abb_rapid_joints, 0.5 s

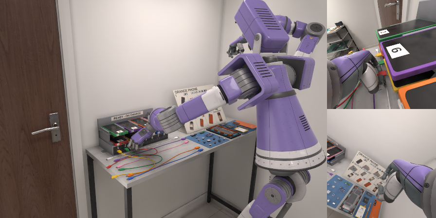R joints 17 126 27 114 112 -67 39, 399 -274 1332, 0 0 -100, 100 0 0, 11, tips 17 28 106, 17 66 108, 6 43 74, -10 40 66. L joints 64 42 -69 79 23 -88 142, 547 356 866, 37 1 -93, 9 -100 2, 4, tips 16 -33 106, 18 -60 108, 7 -45 64, -10 -43 57. Torso joints 504. Base. Camera -478 1000 1428, 74 -61 -27, -63 -77 1
T_ROB_R: MoveAbsJ [17.3,126.1,27.0,114.4,112.5,-66.9,38.8], vmax, fine, tool0;
T_ROB_R: g_MoveTo 11.5;
T_ROB_R: Set_thumb [17.4,28.2,106.5];
T_ROB_R: Set_index [17.4,66.2,107.5];
T_ROB_R: Set_middle [6.2,43.2,74.1];
T_ROB_R: Set_ring [-10.0,40.3,65.9];
T_ROB_L: MoveAbsJ [64.4,42.4,-68.7,79.2,22.6,-88.3,142.1], vmax, fine, tool0;
T_ROB_L: g_MoveTo 4.5;
T_ROB_L: Set_thumb [16.3,-33.1,106.1];
T_ROB_L: Set_index [18.0,-59.9,108.3];
T_ROB_L: Set_middle [6.7,-45.2,63.6];
T_ROB_L: Set_ring [-9.9,-43.0,56.5];
Set_torso [504.1];
Set_base [0.0,0.0,0.0];

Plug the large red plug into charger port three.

T_ROB_R: MoveAbsJ [17.1,126.2,27.1,114.3,112.5,-66.8,38.8], vmax, fine, tool0;
T_ROB_R: g_MoveTo 11.6;
T_ROB_R: Set_thumb [17.0,28.2,105.9];
T_ROB_R: Set_index [17.2,66.3,107.6];
T_ROB_R: Set_middle [6.1,43.2,74.3];
T_ROB_R: Set_ring [-10.0,40.3,66.4];
T_ROB_L: MoveAbsJ [64.5,42.0,-68.6,78.7,22.5,-88.3,142.2], vmax, fine, tool0;
T_ROB_L: g_MoveTo 0.0;
T_ROB_L: Set_thumb [18.7,-41.5,102.7];
T_ROB_L: Set_index [20.0,-50.3,103.2];
T_ROB_L: Set_middle [6.8,-44.9,63.0];
T_ROB_L: Set_ring [-9.9,-42.4,56.1];
Set_base [0.1,0.0,0.0];
